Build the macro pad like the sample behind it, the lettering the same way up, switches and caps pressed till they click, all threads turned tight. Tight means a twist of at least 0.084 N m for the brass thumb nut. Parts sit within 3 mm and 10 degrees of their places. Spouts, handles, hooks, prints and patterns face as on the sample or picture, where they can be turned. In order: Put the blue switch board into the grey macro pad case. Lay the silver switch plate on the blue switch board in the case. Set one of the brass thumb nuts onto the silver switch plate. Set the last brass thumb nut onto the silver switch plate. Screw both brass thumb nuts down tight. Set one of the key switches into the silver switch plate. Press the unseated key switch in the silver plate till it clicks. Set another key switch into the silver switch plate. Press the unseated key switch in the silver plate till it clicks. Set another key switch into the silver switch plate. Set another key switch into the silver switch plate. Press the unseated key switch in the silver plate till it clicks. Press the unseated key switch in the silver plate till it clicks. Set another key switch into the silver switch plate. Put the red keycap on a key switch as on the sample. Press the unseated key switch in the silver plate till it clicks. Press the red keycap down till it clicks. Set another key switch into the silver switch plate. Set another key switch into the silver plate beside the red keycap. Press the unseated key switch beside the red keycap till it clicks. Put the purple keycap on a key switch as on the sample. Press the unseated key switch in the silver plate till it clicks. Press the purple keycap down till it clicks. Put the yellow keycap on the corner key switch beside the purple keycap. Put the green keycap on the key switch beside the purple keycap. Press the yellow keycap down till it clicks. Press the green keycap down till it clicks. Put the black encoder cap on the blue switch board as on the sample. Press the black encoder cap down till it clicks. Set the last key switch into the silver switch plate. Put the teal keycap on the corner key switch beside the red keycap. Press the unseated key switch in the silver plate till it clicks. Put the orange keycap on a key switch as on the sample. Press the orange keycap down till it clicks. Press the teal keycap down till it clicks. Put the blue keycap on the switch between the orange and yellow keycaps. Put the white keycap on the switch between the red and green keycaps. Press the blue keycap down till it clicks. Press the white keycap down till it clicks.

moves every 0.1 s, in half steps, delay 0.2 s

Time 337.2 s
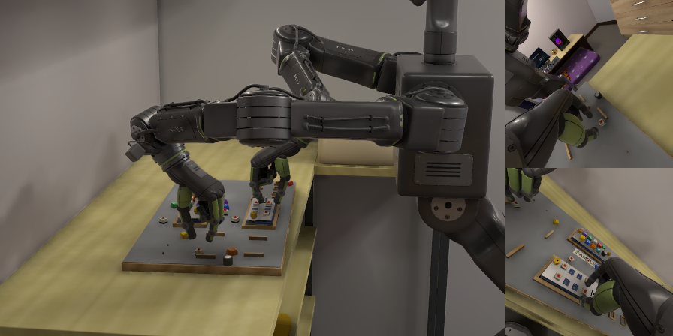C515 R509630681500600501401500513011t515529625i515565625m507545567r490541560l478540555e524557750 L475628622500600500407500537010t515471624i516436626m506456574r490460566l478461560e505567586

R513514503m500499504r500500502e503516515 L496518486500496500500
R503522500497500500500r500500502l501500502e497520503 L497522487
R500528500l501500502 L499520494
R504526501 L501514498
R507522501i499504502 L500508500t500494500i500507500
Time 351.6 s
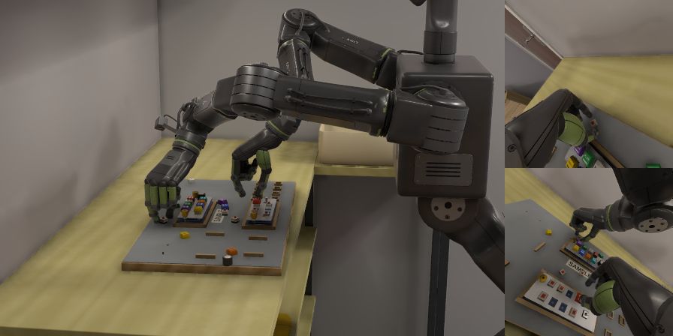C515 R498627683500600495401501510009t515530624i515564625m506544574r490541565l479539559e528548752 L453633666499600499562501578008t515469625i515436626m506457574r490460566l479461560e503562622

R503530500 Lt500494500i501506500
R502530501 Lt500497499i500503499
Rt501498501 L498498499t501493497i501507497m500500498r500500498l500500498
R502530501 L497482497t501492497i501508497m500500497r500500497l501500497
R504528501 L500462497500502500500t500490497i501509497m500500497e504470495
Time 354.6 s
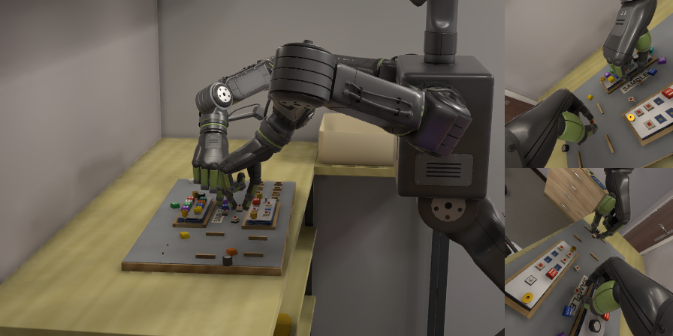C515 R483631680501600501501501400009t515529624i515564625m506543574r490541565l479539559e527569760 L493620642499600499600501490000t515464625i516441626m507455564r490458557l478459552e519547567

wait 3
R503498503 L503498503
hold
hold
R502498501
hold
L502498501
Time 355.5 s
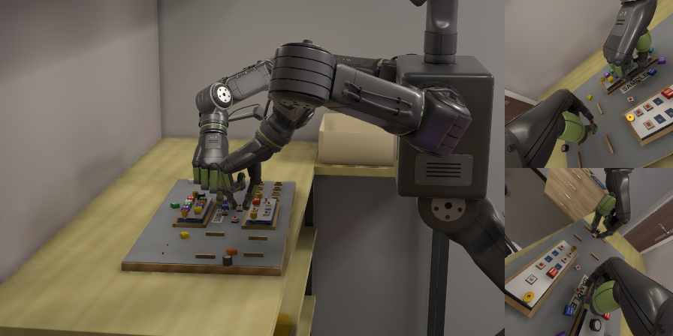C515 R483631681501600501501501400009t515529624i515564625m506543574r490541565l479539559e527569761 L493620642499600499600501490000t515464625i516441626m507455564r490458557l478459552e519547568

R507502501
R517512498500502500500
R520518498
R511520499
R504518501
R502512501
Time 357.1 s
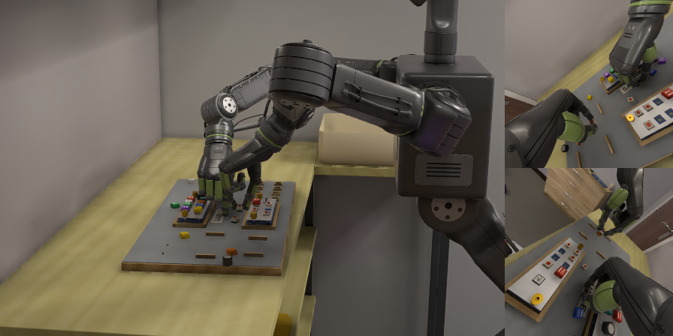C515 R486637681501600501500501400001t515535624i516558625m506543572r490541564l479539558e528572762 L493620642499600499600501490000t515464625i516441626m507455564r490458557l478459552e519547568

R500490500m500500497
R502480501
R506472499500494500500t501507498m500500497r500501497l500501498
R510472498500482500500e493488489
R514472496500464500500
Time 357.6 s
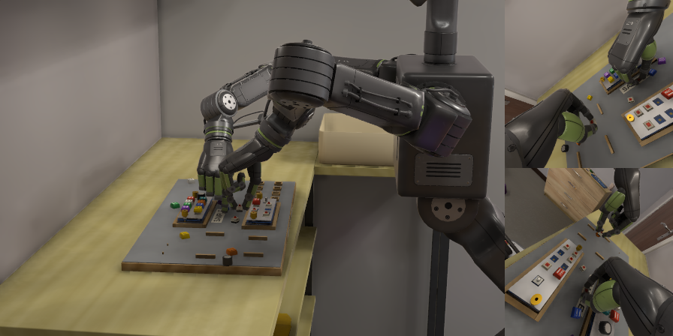C515 R486634681501600501501501400001t515535624i516558625m506544568r490541560l479540554e528571762 L493620642499600499600501490000t515464625i516441626m507455564r490458557l478459552e519547568

R521474494500450500500m500501498r500501499l500501499
R526476493500438500500
R529476493500430500500e476504457
R529478493500428500500e476496451
R529480493502428501500e479496451
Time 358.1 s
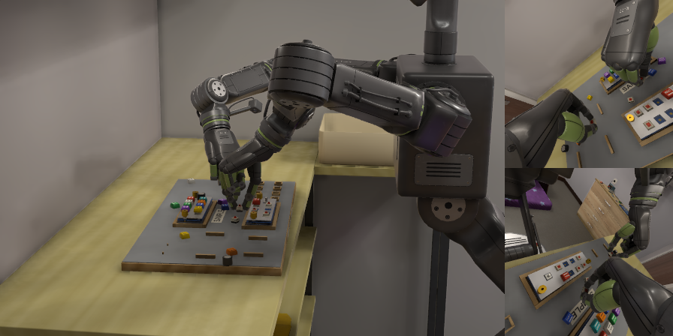C515 R491628680501600501543500410002t515535624i516558625m506545565r490542558l478541552e525571757 L493620642499600499600501490000t515464625i516441626m507455564r490458557l478459552e519547568

R529484493502428501500e480498449
R529486493500428500500e481498448
R528492495500432500500e484494450
R527500496501438498500e486498452
R522502495501450498500
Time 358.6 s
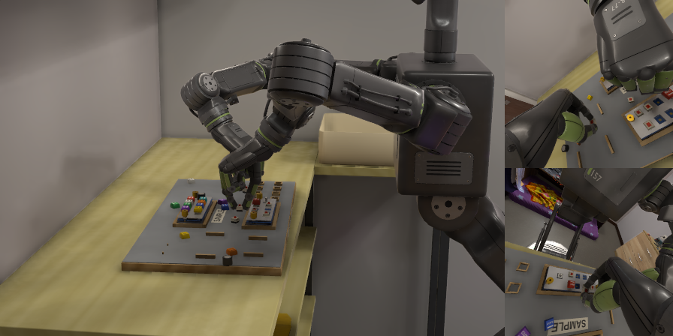C515 R498623678501600500591499458002t515535624i516558625m506545565r490542558l478542552e519570744 L493620642499600499600501490000t515464625i516441626m507455564r490458557l478459552e519546568

R515508497500466500500
R510520501500480500500
R504532501
R502528501
R502516501
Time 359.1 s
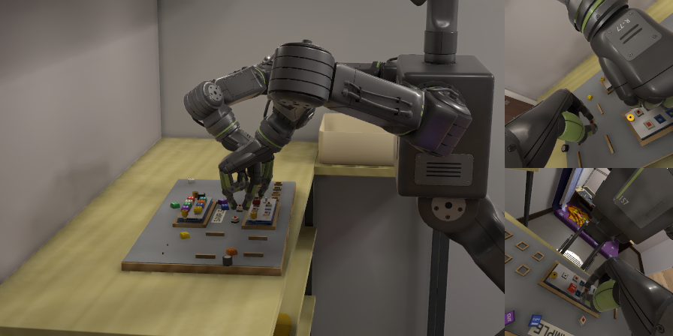C515 R502626677502600500600498492002t515535624i516558625m506545565r490542558l478542552e517571736 L493620642499600499600501490000t515464625i516441626m507455564r490458557l478459552e519547568

hold
hold
hold
R503502503500506503500
R505508504502512501500
R506508505
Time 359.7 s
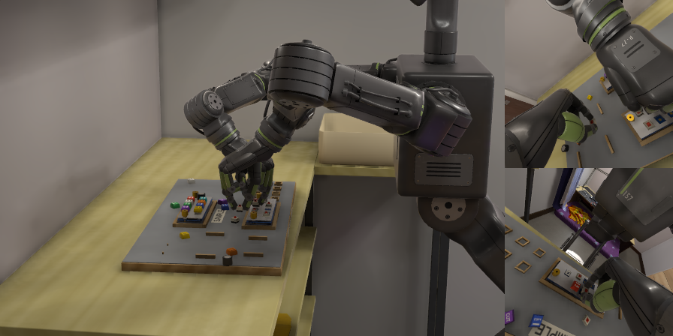C515 R502630677502600500600498492002t515535624i516558625m506545565r490542558l478542552e517574735 L493620642499600499600501490000t515464625i516441626m507455564r490458557l478459552e519547568

R506506502
R503504500
R503500497
R498500499
R496500502
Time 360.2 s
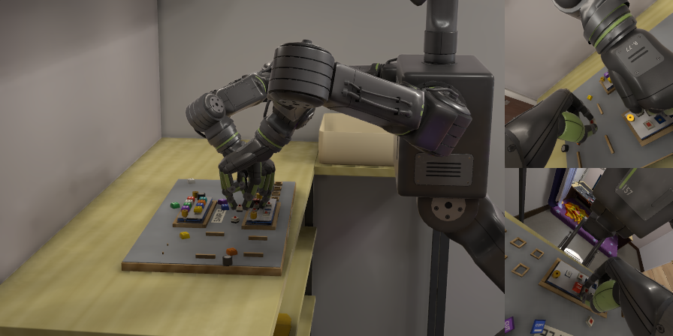C515 R503632677501600501599499486002t515535624i516558625m506545565r490542558l478542552e517575737 L493620642499600499600501490000t515464625i516441626m507455564r490458557l478459552e519547568

R498500506e498494499
R501500506
R503500505t502507498
R507502504t502506499i501495499
R504502501t500502500i500498500
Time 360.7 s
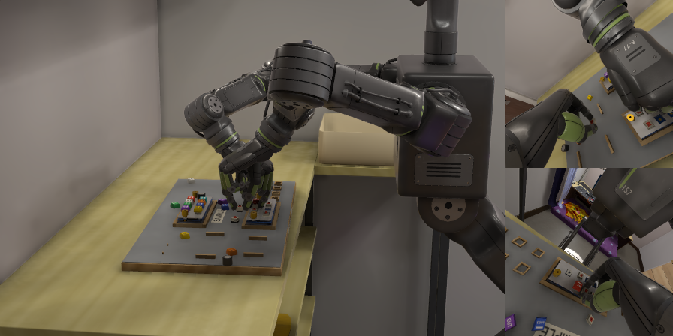C515 R502632677501600501599499486002t515535624i516558625m506545565r490542558l478542552e517574736 L493620642499600499600501490000t515464625i516441626m507455564r490458557l478459552e519547568

R503502500t500499500i500502500
Rt500498499i500504500
R503500500t500497499i499506500
R502490501
R499480502503500500500
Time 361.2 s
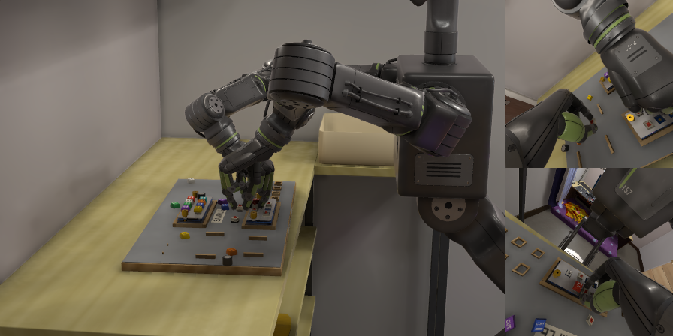C515 R502632677501600501599499486004t515532625i516558625m506545565r490542558l478542552e517574736 L493620642499600499600501490000t515464625i516441626m507455564r490458557l478459552e519547568

R487478500513500497500m500500502r500500502l500499502
R477486496521500497500m500501504r500500504l500498503
R481502497517500498500m500499506r500499504l500499502
R493514499508500499500m500500504r500500503l501498503
R503522503l501498503
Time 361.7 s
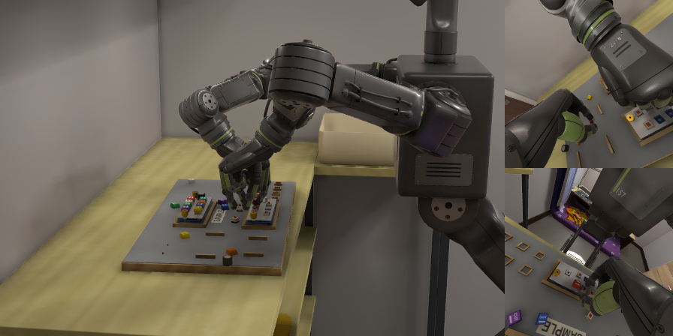C515 R499629677503599510599498486009t515530624i515563625m507545567r490542560l478540554e516572730 L493620642499600499600501490000t515464625i516441626m507455564r490458557l478459552e519547568

R505526504500500503500m500500502r500500502
R502526504l500500502
R498522506i499504502m500500502r500500502
R495504506i499506502m500500502r500499501e500492500
R493486505i499508503r500499501l500501501
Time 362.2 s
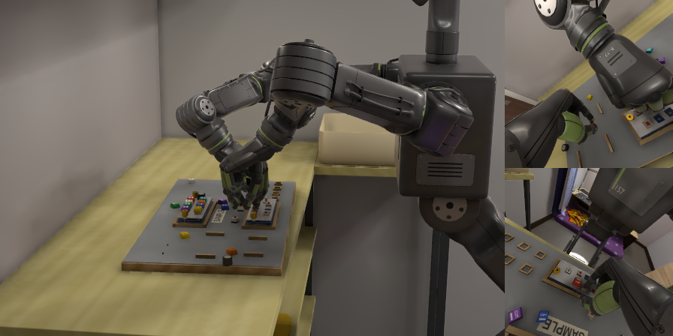C515 R499630676503599513599498487007t515530624i516559624m507544572r490542563l479538558e516574727 L494620642499600499600501490000t515464625i516441626m507455564r490458557l478459552e519547568

R496480505i499507502
R501478506499502502500t500496500i499505500r500499501 L506496505
R493480518499514502500i500502499 L516498521
R480486536496528502500i500500499 L523502540500502500500e477488546
R464496559490544502500 L533506564
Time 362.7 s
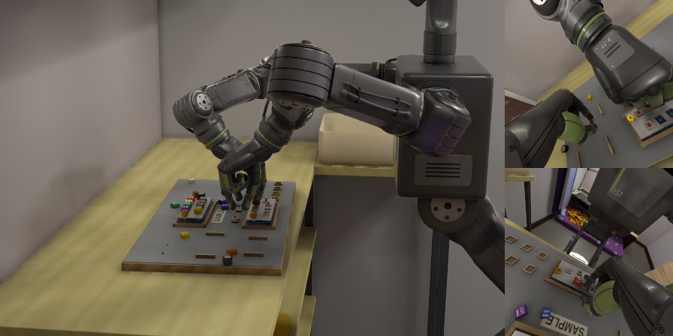C515 R497627677503599513599499486011t515529624i515567626m507544574r490540565l479539559e516571728 L493620642499600499600501490000t515464625i516441626m507455564r490458557l478459552e519547568

R453504572488558505500 L540506583497504500500
R450510575489560507500m499499501e526510581 L545506587
R455514569491556505500e526508569 L544508581499504502500
R469514550493542505500 L534512559
R483514530496526505500 L523516535500502500500
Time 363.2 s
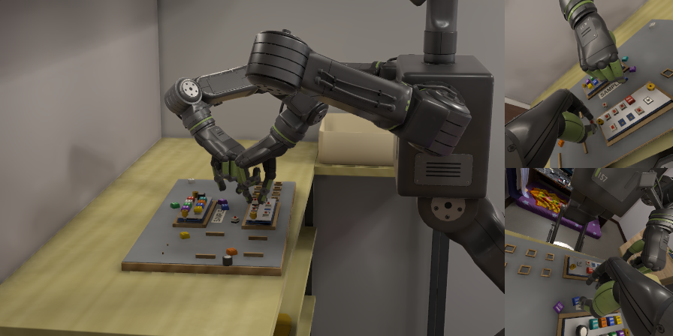C515 R487628692504600505584500445014t515526624i515567625m506544574r490540566l479539559e520572746 L502622660499600498599501488000t515464625i516441626m507455564r490458557l478459552e510544590

R493508512499512504500 L511516515
R497508503 L503520503
R501504498500502500500 L501514498500500500500e498506506
R501500498 L501506498e502500507
L501502498
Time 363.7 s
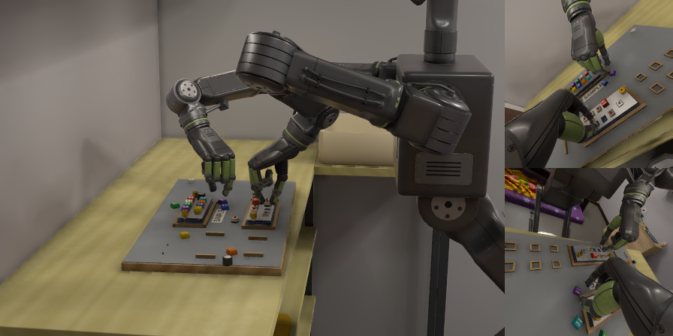C515 R482631700501600501569500428014t515526624i515567625m506543575r490540566l479539559e523574754 L507627669498600497599502486000t515464625i516441626m507455564r490458557l478459552e506547603

hold
hold
hold
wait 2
R503498497
L503498497
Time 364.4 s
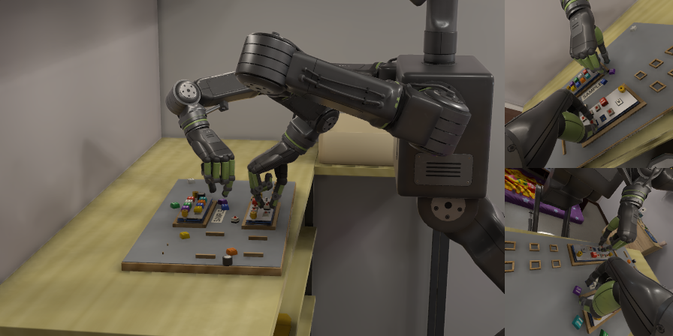C515 R482632700501600501569500427014t515526624i515567625m506543575r490540566l479539559e523575754 L507628669498600497599502486000t515464625i516441626m507455564r490458557l478459552e506547604

hold
hold
hold
L500500500497496500500
L500504500496492502500
L500506500497494500500
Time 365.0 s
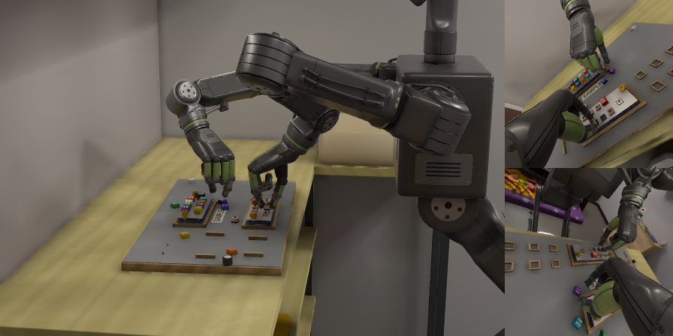C515 R482632700501600501569500427014t515526624i515567625m506543575r490540566l479539559e523575754 L507628669498600497599502486000t515464625i516441626m507455564r490458557l478459552e506547603

L498506496
L498502499
L502500504
L506500505
L508500499
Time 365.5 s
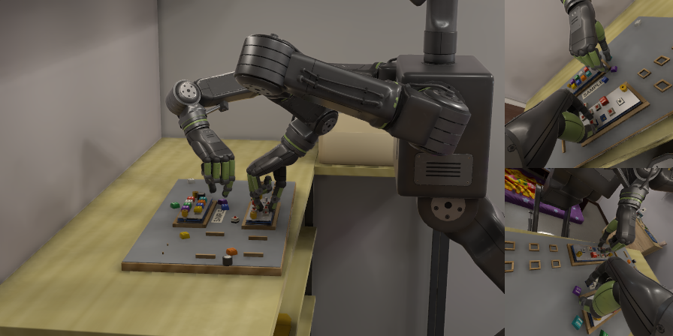C515 R482632700501600501569500427014t515526624i515567625m506543575r490540566l479539559e523575754 L506630669498600495599501490000t515464625i516441626m507455564r490458557l478459552e506548606

L507500495
R503500500 L502498494
R510508503500498500500 L499498494
R515516507500496500500 L497498497t500493498i501507498r500499500
R510518506 L500500500t499498499i500502499r500499500
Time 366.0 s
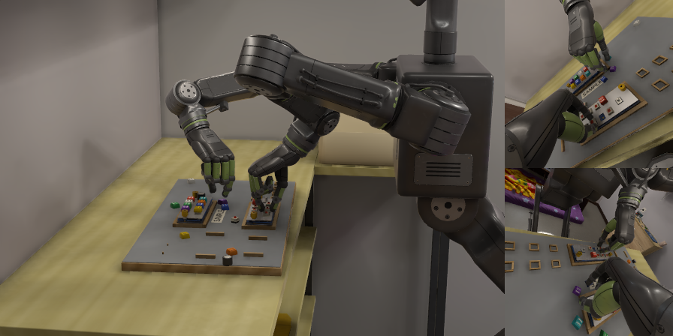C515 R482632700501600501569499427014t515526624i515567625m506543575r490540566l479539559e523575754 L507630669498600495599501490000t516464625i516441626m507455564r490458557l478459552e506548606

R506518502t500504500i500496500 Lt500501500i500499500r500501500
R503514500 Lt500503500i500496500r500501500
R501508498i500496500 L503496500t500504500i499494500
Rt500503500i500495500 L503488500t500506499i499494500m500500502r500500503l500502502
Rt500503500 L504480498506500499500t499504500i499495500m500503505r500500504l500502504
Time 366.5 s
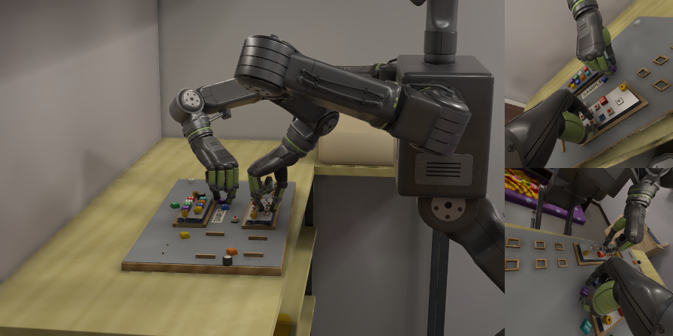C515 R484637701502600500570499429010t515529624i515565625m506543575r490540566l479539559e524578756 L506630669498600495599502490003t516466625i516440625m507455564r490459558l478459552e506548606

Rt500503500i500495500 L515480494518500497500t500502500i500499500m500501504r500501503l500500503
Rt500503501i501493500 L525488489528500497500i500501500r500500502l500500503
R500490500t500503500i501492499 L519502490523500498500t500499500i500502500m500500502r500500502
R500478500502502501500t500504500i501491499e500482503 L509516495511500499500r500500502e496518483
R504472493500514500500t501504499i501495499m500500499 L503522500m499500502r500500502l501500502e494514501
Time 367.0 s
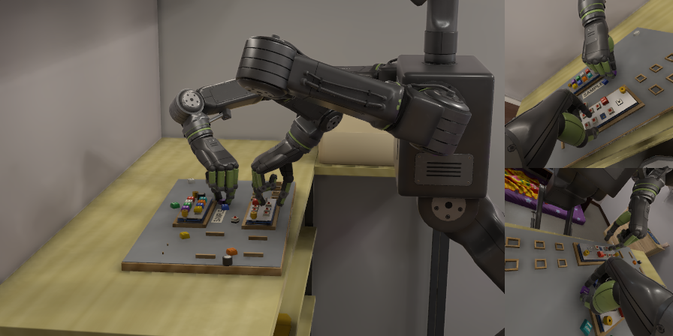C515 R484637701502600500570499429004t515533624i515561626m506543575r490540566l479539559e524578755 L509627668499600507599502490011t515471625i515434625m507457569r490460562l478460556e506549599

R510474485500528500500t501509497i501492497m501500497r500501498l500500498 L502524501m499500502r500500502e493514505
R514476477499546502500r500500497l501500497 L504522501m500500502r500500502
R517478470499560502500t501511497i502491497m500500497 L507516501m500500502l500501501
R517482467500568500500t501509498m500500497r500500497l501501498e531480544 L507500501m500500502r500500501
R517482464500572500500m500500497r500500497l500500498e527466536 L506482499498502496500i500497502
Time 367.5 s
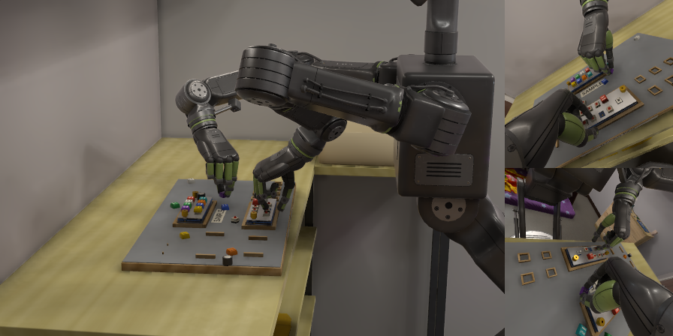C515 R485631698501600501554500416002t515534624i516558626m507543572r490540564l479539557e527574760 L509629668498599513599504490008t515470625i516438624m506457572r490459565l479460559e506551597

R518484466500568500500 L491476492500510497500i500498501m500499502
R520484467498564499500i501490497m500500497r499500497l500500498 L473480483498518499500t500504500i500496500
R517486467498558499500 L453488472494528501500i500498500
R514486470499552502500 L439490464494538501500t500503500i500498500
R512488473500550500500m500501498r500501499l500501499e506442490 L428492461496542502500e538498411
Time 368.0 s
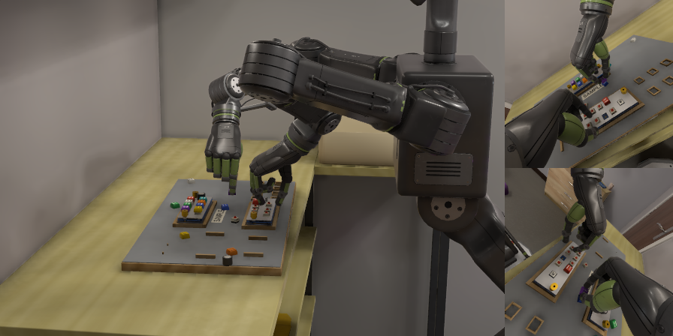C515 R490627689501600502492502400002t515534625i517558626m507543568r490540560l479539554e534566770 L507626667501599512599501483011t515471625i515434626m506457574r490460566l478461560e508549590

R513488475500548500500 L427494460496544502500e537498427
R515488476500546500500 L430498459495544503500e531498448
R514490477498546499500i501491497m500500499r500501499l500501499 L433500462496542505500e524502462
R514494477498548499500 L434502466496540505500e514516467
R515496476500550500500e486482467 L437504466496538505500e508524475
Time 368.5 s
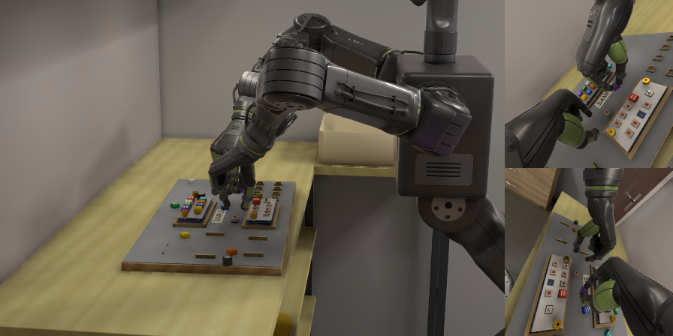C515 R493624682501600502448502414002t515534625i516557626m507544565r490541558l478541553e536550766 L488625656504600505585499447014t515474625i515433626m506456575r490460566l478461560e517548570

R513494472500554500500 L440504468498538506500e503522484
R513494472500558500500 L445504469498536506500
R516496469500564500500 L451504472496532505500
R518500466500568500500 L458508475496528505500
R518502466500568500500e466490409 L472508484499520504500
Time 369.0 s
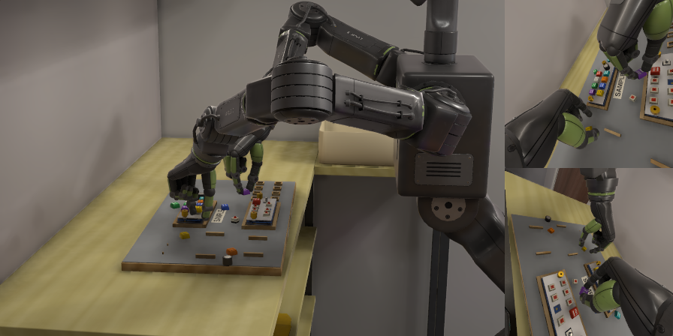C515 R496623675501600502414502449002t515534625i516557626m507544565r490542557l478542552e531544756 L471626647502600501561500421014t515474625i515433626m506456575r490460566l478461560e519553564

R517504470500562500500e474490410 L485508490500512503500
R515506479500546500500 L494506495499508502500
R510510488500530500500 L497504500
R505516497500514500500
R502518501 L502500504
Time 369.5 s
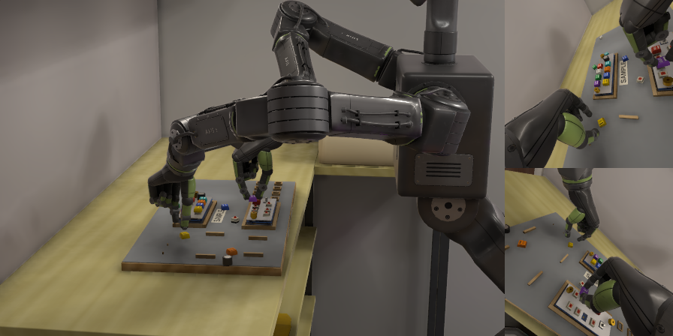C515 R500624666501600501400501503002t515534625i516557626m507544565r490542557l478542552e523543735 L464628642500600500547500412014t515474625i515433626m506456575r490460566l478461560e518560563

R502514501
R502506501
hold
hold
hold
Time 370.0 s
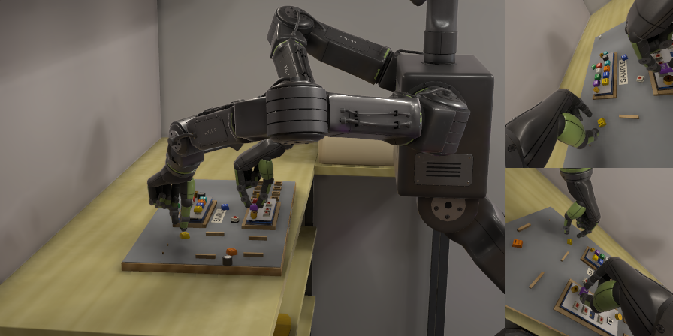C515 R500628665501600501400501509002t515534625i516557626m507544565r490542557l478542552e522545732 L463629643500600500546500411014t515474625i515433626m506456575r490460566l478461560e517560564

hold
hold
R503498503t502510497r500501500 L502496504
hold
R502498504
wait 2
R503500503496502502500
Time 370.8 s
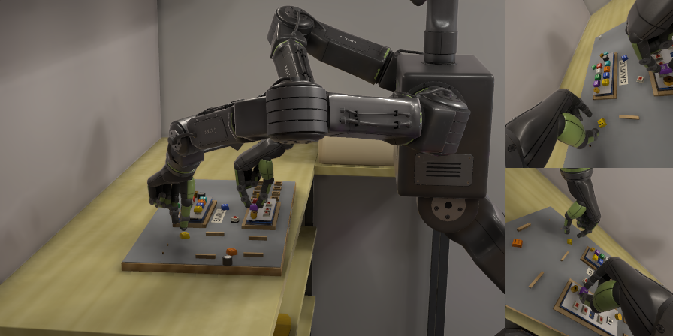C515 R500628666501600501400501509002t516534625i516558626m507544565r490542557l478542552e522545732 L463629643500600500547500411014t515474625i515433626m506456575r490460566l478461560e517560564

R502504504492502504500
R502506504493500502500
R500506503
R502504501
R502504501t501507498i501493498
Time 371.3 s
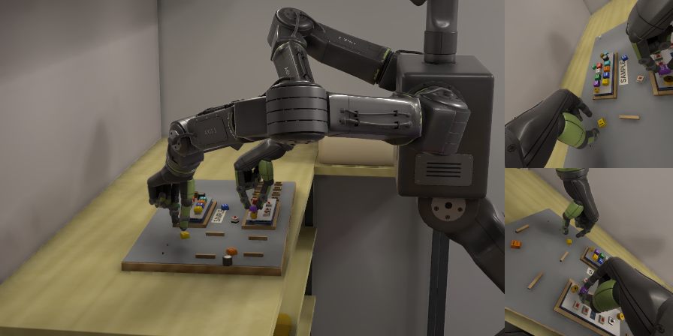C515 R500629666500600498400500510002t516534625i516558626m507544565r490542557l478542552e522546734 L463629643500600500546500411014t515474625i515433626m506456575r490460566l478461560e517560564

Rt500502499i500498499
Rt500499500i500501500
Rt500497500i500503500
Rt500495500i500505500
Rt499495500i499507499m500499503r500498503l500499501
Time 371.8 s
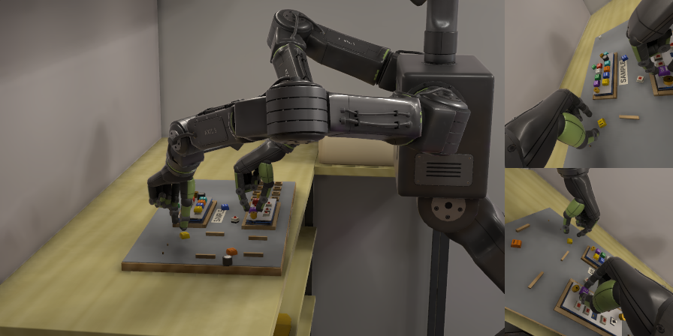C515 R500630666500600497400500510004t516533625i516559626m507544565r490542557l478542552e521547734 L463629643500600500546500411014t515474625i515433626m506456575r490460566l478461560e517560564

Rt499499500i499504499m500498504r500497504l501497503
Rm500500507r500497504l500499503
Ri500499500m500500505r500500505l501498503
Rm500501504l501499503
R502494501t500501500r500501503l501499503
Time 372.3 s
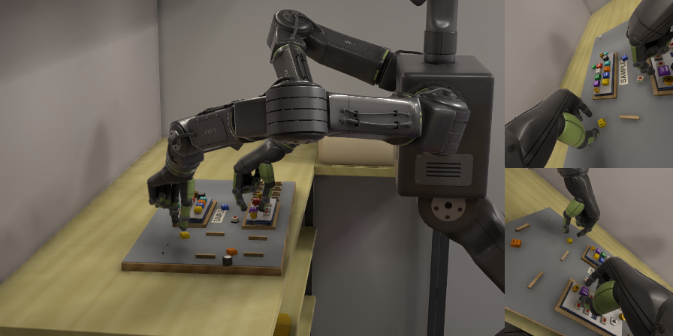C515 R500630666500600497400500510010t515529625i515565625m507543569r490539561l478539554e521547734 L463629643500600500546500411014t515474625i515433626m506456575r490460566l478461560e517560564

R502488501m500500502r500500502
R499484502499500502500 L504500501
R486486504496500502500l500500501 L513508506
R476490506492500501500 L521518510
R482502506l500501501e501504514 L515522510
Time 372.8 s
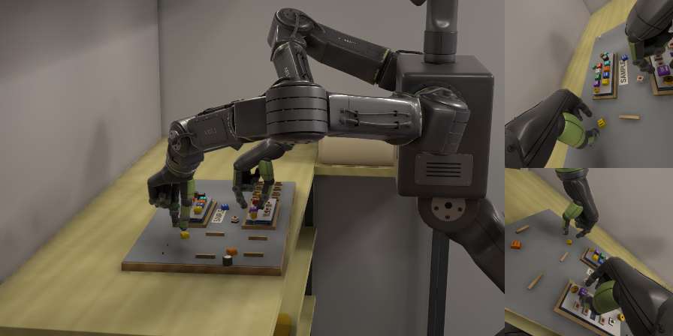C515 R500628666499600497400500510009t515530625i515564625m507543574r490540566l479538558e522546734 L463629643500600500546500411014t515474625i515433626m506456575r490460566l478461560e517560564

R493514502 L506520505t500493500i500507500
R500522500 L503514500499502502500
R502532501 L503508500i500507500
R500532503 L499504502500500500500t500495500i501507500
Lt500495500i501507500
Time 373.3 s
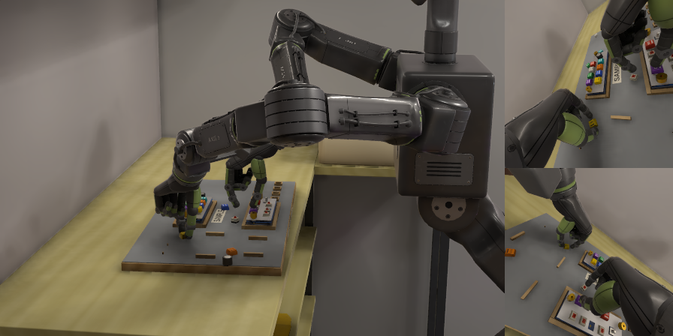C515 R496628666499600493400500510009t514529624i515564625m507543574r490540566l479539559e522547737 L466634644499600499546500411007t515469625i515437626m506456575r490460566l478461560e517562564

R501532506 Lt500497499i501504499
R502528504t503500501 L497500500t501493497i501507497m500500497r500500498l501499498
R502510504 L499492502t501492497i501508497r500500497
R498492506502498501500t503499501 L499484502t501490497i501510497m500500497l501500497
R483484514500490503500 L507478504500494500500m500500497r500500497l500500498e506478499
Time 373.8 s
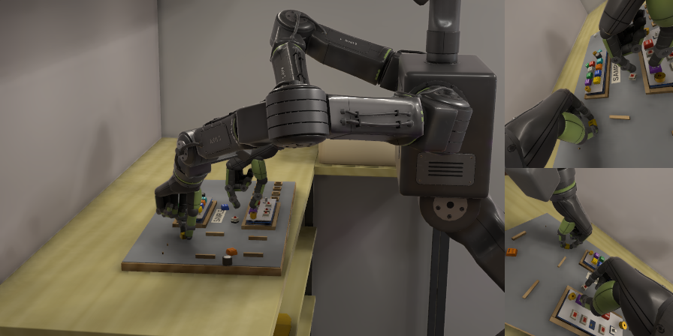C515 R496628666500600492400501510008t514531624i515564625m507543574r490540566l479539559e522548737 L466635644499600499546500411003t515467625i516442626m506456574r490459565l478461559e517562565

R468482526500480503500t501497500i500502500e516490537 L519476508500490500500m500500497r500500497l500500498
R453484541503468503500t499498500e522494555 L531474516500484500500m500500497l500500498e507472501
R436488551504458501500e524502565 L539474519500478500500m500500497r500500497l501499498e507480498
R427490556503454503500e524508562 L542478522498472499500e506478502
R425492555503454503500 L543480523498468499500m500500497r500499498l500499498
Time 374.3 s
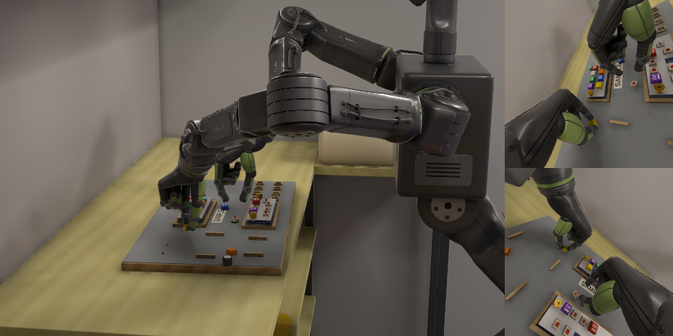C515 R489626671501600495400500495011t516528625i515565625m507543574r490540566l479539559e525546746 L469630646500600500553500415003t515467624i516442626m506456569r490460561l479460555e518557564

R428496552503454503500 L552482525500464500500
R432498550503456503500 L558482527500462500500
R436502548503460503500 L561484530500458500500m500500499r500499499l500499499
R443506543502462504500 L564486533500454500500
R451512540502466504500 L568488534500452500500e471478562
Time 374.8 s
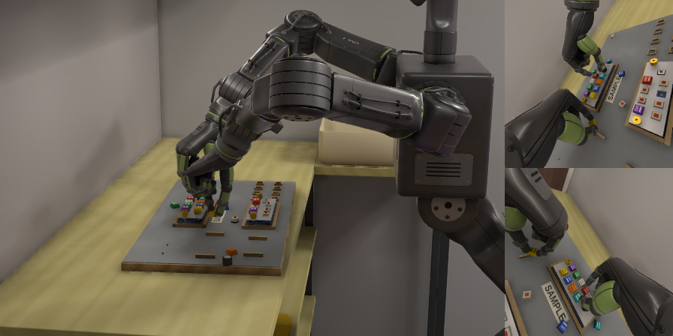C515 R469625686503600498411502454011t516528625i515566625m507543574r490540566l479539559e530550758 L482625652499600499576500435003t515467624i516442626m507456565r490459558l478459553e518551566

R459516533503472503500 L570490535500450500500e468474582
R472518524503480503500 L568492534500452500500e468478591
R484518513500486503500 L561496530500458500500e473486592
R493514505502492501500 L546502520500468500500e481492573
R499508502 L529506512500480500500
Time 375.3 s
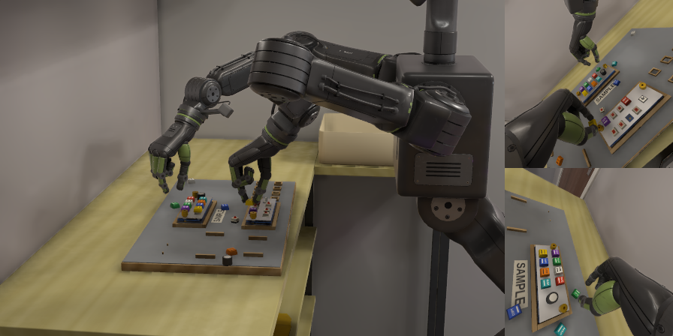C515 R456630695502600500428501431011t516528625i515566625m507543574r490540566l479539559e528563760 L499622661498600499597501474003t515467624i516442626m507456565r490458558l478458552e511546584

R501502498 L515514504501490498500
L506518499
R501498498 L501514498
L501506498
hold
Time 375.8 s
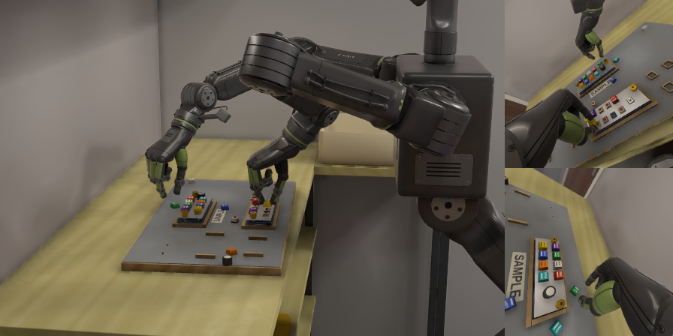C515 R455632696502600501430502428011t516528625i515566625m507543574r490540566l479539559e527565760 L506625664498600499600502491003t515467624i516442626m507456565r490458558l478458552e507547597

hold
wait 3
R501498496 L501500498
hold
hold
L501498498
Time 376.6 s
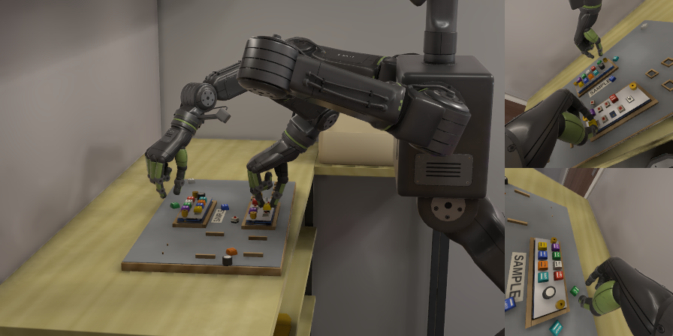C515 R455632696502600501430502428011t516528625i515566625m507543574r490540566l479539559e527565760 L506626664498600499600501491003t515467624i516442626m507456565r490458558l478458552e507547597

hold
L501498498
L498502499503496500500
R504498498 L496506499506492499500
R509506492 L497506500
R516516487 L500506500
R513520490500502500500
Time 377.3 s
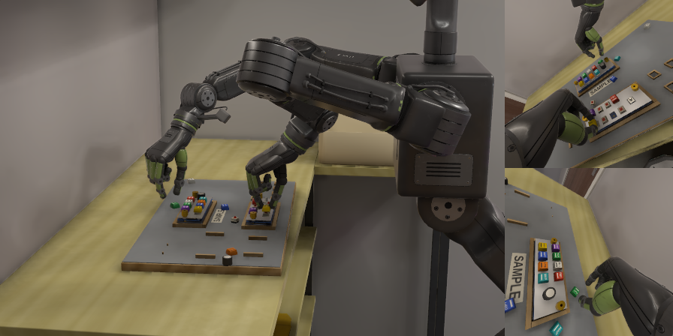C515 R455632696502600501430502428011t516528625i515566625m507543574r490540566l479539559e527565760 L505627664499600501600501494003t515467624i516442626m507456565r490458558l478458552e507549596

R507520495 L501504498t501493498i501506498
R501514498 Lt500498500i500502500
R500508500t499506500i500495500e498498496 Lt500501500i500498500
R501502498e498496496 L501500498t500503500i500496500
Rt499507500i500495500 L501498498t500505500i499494500
